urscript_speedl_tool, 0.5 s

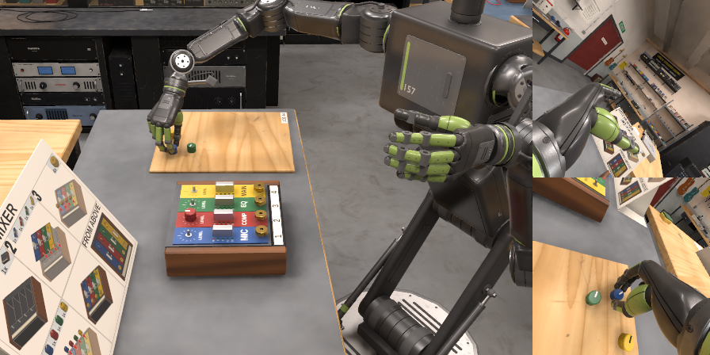R -242 750 1277, 2 100 -1, -40 0 -91, 20, tips 15 28 125, 24 62 126, 6 63 125, -10 41 66, -21 39 59. L 194 363 678, -95 -9 29, 28 13 95, 96, tips 15 12 123, 21 -106 124, 4 -106 125, -13 -107 122, -28 -104 102. Base. Camera 782, 1 55 83, 100 -2 0

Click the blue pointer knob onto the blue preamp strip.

speedl(in_tool([0.002, 0.001, -0.068, 0.00, 0.00, 0.00]), a=5) # right
rq_move(250) # right
set_thumb([0.000, 0.024, -0.006]) # right
set_index([0.000, -0.002, -0.003]) # right
set_middle([-0.002, -0.016, -0.004]) # right
set_ring([0.000, 0.000, -0.011]) # right
set_little([0.001, 0.000, -0.006]) # right
speedl(in_tool([0.000, 0.000, 0.000, 0.00, 0.00, 0.00]), a=5) # left
rq_move(0) # left
set_thumb([0.000, 0.000, 0.000]) # left
set_index([0.000, 0.000, 0.000]) # left
set_middle([0.000, 0.000, 0.000]) # left
set_ring([0.000, 0.000, 0.000]) # left
set_little([0.000, 0.000, 0.000]) # left
set_base([0.000, 0.000, 0.000])
